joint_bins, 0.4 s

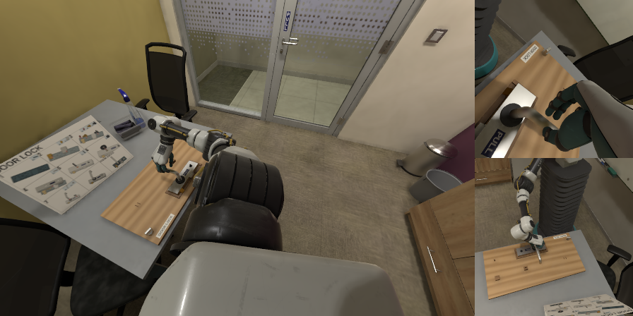R joints 17 50 62 84 -86 -100, 396 -513 132, 12 -3 -99, 26 97 0, 17, tips 15 29 124, 24 60 125, 6 63 126, -9 40 66, -21 39 60. Torso joints 448. Base. Head -83 51. Camera 0 -82 795, 7 -62 -78, -99 -12 0

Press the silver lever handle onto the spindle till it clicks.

131 126 125 123 111 139 17 128 131 128 128 127 128 128 126 128 128 128 128 128 128 128 128 128 128 128 128 128
